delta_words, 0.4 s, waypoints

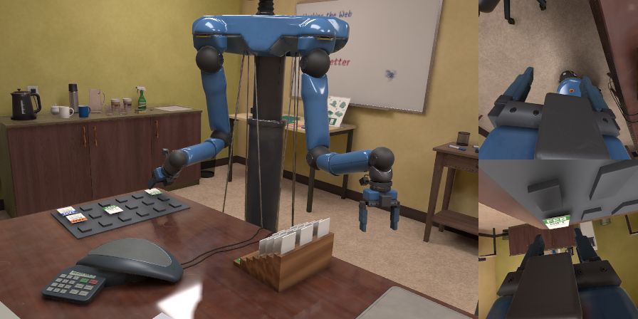R -336 537 1581, -49 66 57, -76 0 -65, 61. L 471 511 1152, 5 99 -9, -99 4 -11, 94. Base. Camera 598, 1 25 97, 100 -3 0

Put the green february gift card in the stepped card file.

R left 9 down 14 away 12 tipaway 1 cw 2 tipleft 1 L right 0 B500500500
